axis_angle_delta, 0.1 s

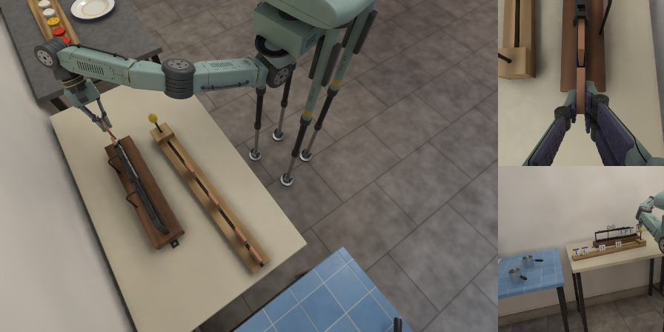R 781 -292 124, 11 43 -89, 97 -24 0, 8. Base. Camera 839 435 864, -33 -30 -90, -67 74 0

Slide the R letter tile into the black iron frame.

position: 0.5 1.9 -0.9; rotation: -0.66 0.73 0.18 0.2; gripper: 0.0
base: 0.0 0.0 0.0
